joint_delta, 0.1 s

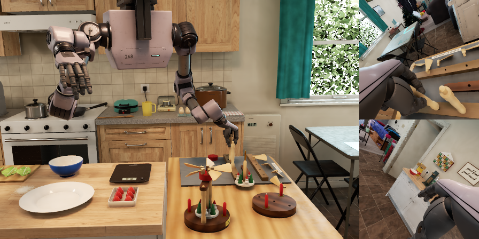R joints 26 24 125 29 -95 8, 549 -320 1351, 25 4 -97, 95 16 26, 96, tips 15 -12 123, 26 105 124, 5 106 125, -16 106 122, -40 102 103. L joints -43 11 117 -28 -87 112, 132 423 988, 0 1 -100, 18 -98 -1, 6, tips 15 -38 124, 21 -58 125, 5 -59 125, -11 -41 62, -27 -38 56. Torso joints 787. Base. Camera 1594 -406 1485, -91 35 -21, 36 93 -2

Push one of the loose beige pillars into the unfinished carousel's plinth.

L495504519503486496494t501487496i500505498m500507497r500500498l500500498
